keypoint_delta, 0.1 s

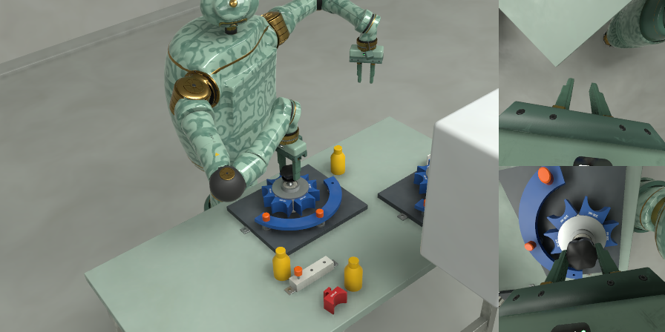R 25 1126 1478, 1 100 1, -64 0 77, 49. L 318 1094 1945, 0 100 -1, -96 0 28, 30. Base. Camera 1244, -5 59 80, 100 8 0

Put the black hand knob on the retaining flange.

R500504501493501507505501492 L500500500 B500500500
